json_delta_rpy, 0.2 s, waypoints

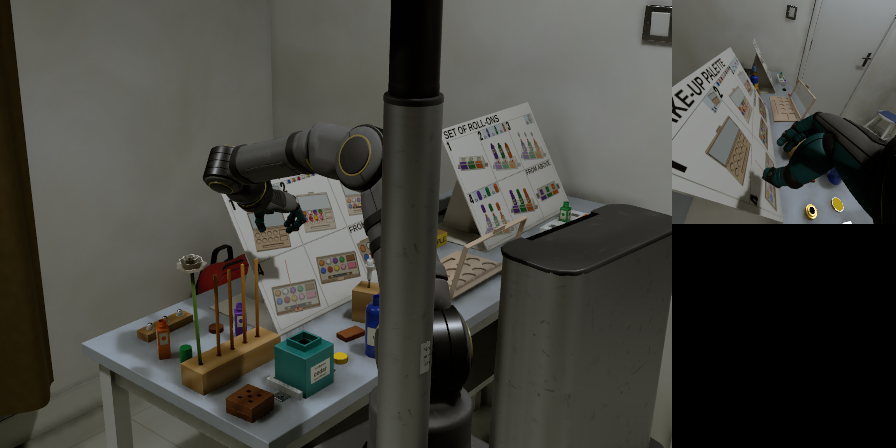R 595 -183 204, 52 -23 -82, -41 -91 0, 34, tips 13 16 105, 18 63 106, 3 63 105. Base. Camera -569 697 739, 70 -62 -34, -66 -75 0

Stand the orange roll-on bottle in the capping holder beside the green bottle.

{"arm": {"position": {"x": -0.2, "y": 0.5, "z": 0.2}, "thumb": {"thumb_x": -0.2, "thumb_y": 0.3, "thumb_z": 0.0}, "index": {"index_x": -0.1, "index_y": -0.2, "index_z": -0.1}, "middle": {"middle_x": 0.0, "middle_y": 0.7, "middle_z": 0.8}}, "base": {"forward": 4.2, "left": 30.1, "turn_left": -0.3}}
